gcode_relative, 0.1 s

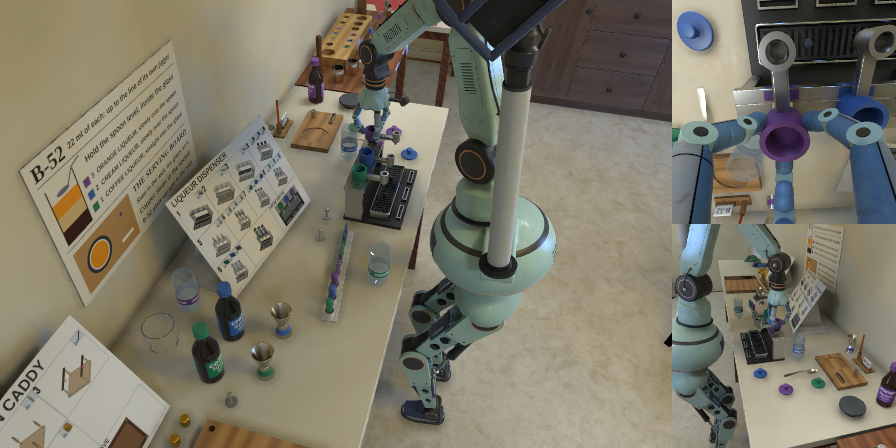R 307 -197 168, -1 2 -100, 55 84 1, 36, tips 0 -26 146, 23 13 146, -23 14 146. Base. Camera 43 1186 1094, 19 -71 -68, -96 -27 0

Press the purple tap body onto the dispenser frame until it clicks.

G91 G1 X-1.5 Y-0.4 Z-1.6 A-0.3 B0.2 C-0.8 S21.7
